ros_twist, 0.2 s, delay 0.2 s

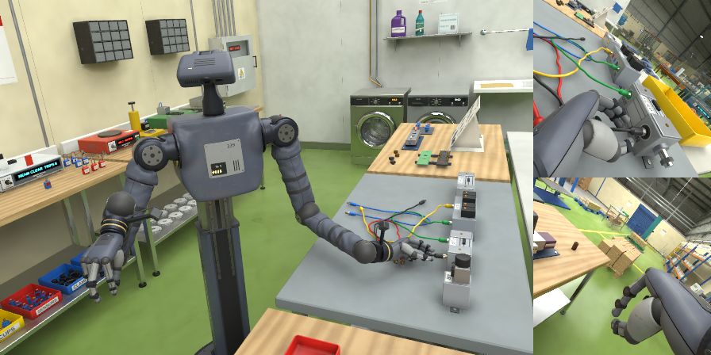R 493 -408 244, 32 -14 -94, 81 -47 35, 19, tips 11 23 124, 20 37 119, 4 78 125, -10 41 60, -22 40 54. L 467 547 50, 65 70 -30, 73 -68 0, 23, tips 15 -28 124, 24 -66 125, 7 -65 125, -10 -40 66, -21 -39 59. Base. Camera 1406 -354 778, -88 34 -33, 38 92 -8

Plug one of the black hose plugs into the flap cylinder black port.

right_twist: {linear: {x: 0.000, y: 0.000, z: 0.000}, angular: {x: 0.00, y: 0.00, z: 0.00}}
right_gripper: {position: 0.019}
right_thumb: {thumb_x: 0.000, thumb_y: 0.000, thumb_z: 0.000}
right_index: {index_x: 0.000, index_y: 0.000, index_z: 0.000}
right_middle: {middle_x: 0.000, middle_y: 0.000, middle_z: 0.000}
right_ring: {ring_x: 0.000, ring_y: 0.000, ring_z: 0.000}
right_little: {little_x: 0.000, little_y: 0.000, little_z: 0.000}
left_twist: {linear: {x: 0.007, y: 0.007, z: 0.000}, angular: {x: 0.00, y: 0.00, z: 0.00}}
left_gripper: {position: 0.018}
left_thumb: {thumb_x: -0.001, thumb_y: -0.020, thumb_z: 0.000}
left_index: {index_x: 0.000, index_y: 0.020, index_z: 0.000}
left_middle: {middle_x: 0.001, middle_y: 0.021, middle_z: -0.002}
left_ring: {ring_x: 0.000, ring_y: 0.000, ring_z: 0.000}
left_little: {little_x: 0.000, little_y: 0.000, little_z: 0.000}
cmd_vel: {linear: {x: 0.000, y: 0.000}, angular: {z: 0.00}}
